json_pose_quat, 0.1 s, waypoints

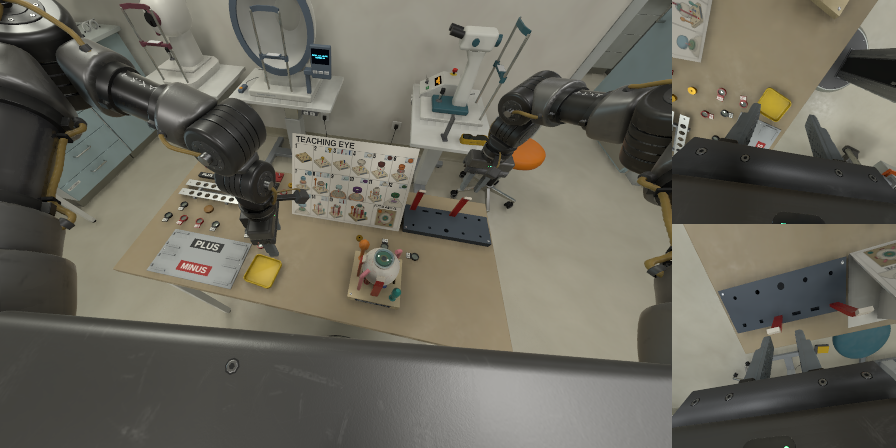R 636 -385 1048, 0 1 -100, 14 99 0, 32. L 378 175 1098, 0 0 -100, -99 -15 0, 63. Base. Camera 120 5 1581, 54 4 -84, 7 -100 0
{"right": {"position": [0.636, -0.385, 1.048], "rotation": [0.002, -0.071, -0.997, -0.003], "gripper": 0.032}, "left": {"position": [0.378, 0.175, 1.098], "rotation": [0.001, 0.757, -0.653, -0.002], "gripper": 0.063}, "base": [0.000, 0.000, 0.000]}

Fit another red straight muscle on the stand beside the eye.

{"right": {"position": [0.648, -0.401, 1.039], "rotation": [-0.001, -0.065, -0.998, 0.000]}, "left": {"position": [0.378, 0.175, 1.097], "rotation": [0.008, 0.756, -0.654, -0.008], "gripper": 0.064}, "base": [0.000, 0.000, -0.001]}
